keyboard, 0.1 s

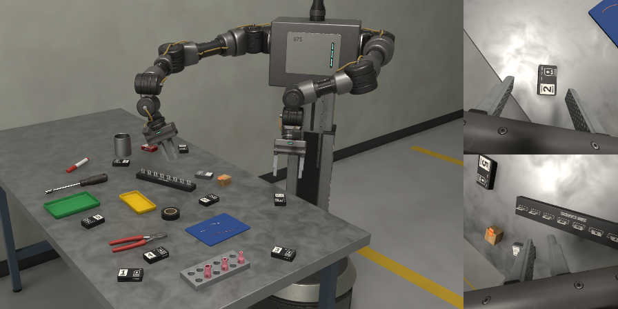R -215 719 1756, 38 91 -13, -92 39 5, 20. L 203 729 1635, -10 85 -52, -99 -2 17, 76. Base. Camera 824, 0 37 93, 100 -1 0

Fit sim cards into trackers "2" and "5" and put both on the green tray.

R> f5 s3 i1 e1 L> a6 f6 s1 q2
